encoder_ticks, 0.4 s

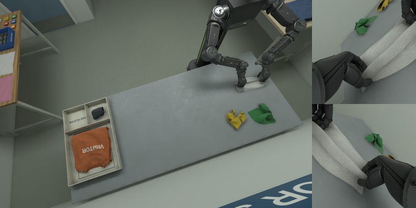R joints 69 33 -98 99 30 -61 79, 544 -74 13, 2 0 -100, 99 13 2, 14, tips 13 27 104, 18 54 105, 4 54 105, -11 50 103, -24 52 92. L joints 69 38 -98 100 30 -60 79, 546 115 13, 2 0 -100, -100 8 -2, 29, tips 13 -17 105, 17 -60 106, 4 -59 105, -10 -54 102, -23 -56 92. Torso joints 721. Base. Camera 945 -894 1187, -35 3 -93, 28 96 -7
2834,2420,930,3170,2386,1358,2941,14,13,27,104,18,54,105,4,54,105,-11,50,103,-24,52,92,2836,2482,929,3191,2386,1369,2946,29,13,-17,105,17,-60,106,4,-59,105,-10,-54,102,-23,-56,92,721,0,0,2048

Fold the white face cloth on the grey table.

2835,2414,931,3153,2393,1367,2932,73,13,-6,103,18,84,104,3,83,105,-11,78,103,-24,79,90,2836,2480,930,3185,2389,1373,2942,71,13,3,104,17,-82,105,4,-82,105,-10,-78,102,-23,-79,90,720,0,0,2048
